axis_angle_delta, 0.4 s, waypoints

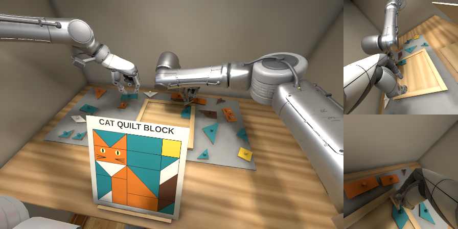R 702 22 87, 0 0 -100, 47 -88 0, 1, tips 17 39 134, 17 63 136, 7 49 68, -11 46 60. L 566 252 203, 1 0 -100, -29 96 0, 11, tips 15 -31 134, 16 -70 136, 7 -47 80, -11 -44 71. Base. Camera 136 16 542, 69 11 -71, 16 -99 0

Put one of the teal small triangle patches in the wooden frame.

right position: -0.5 1.3 -0.5; rotation: 0.83 0.13 -0.54 0.4; gripper: 0.0; thumb: 0.1 0.7 -0.2; index: 0.1 -0.7 -0.2; ring: 0.0 0.0 0.0
left position: -4.6 11.4 -1.2; rotation: 0.01 0.04 -1.00 22.2; gripper: 1.1; thumb: 0.0 0.0 0.0; index: 0.0 0.1 0.0; middle: 0.0 0.0 -0.1; ring: 0.0 0.0 -0.1
base: 0.0 0.0 0.0
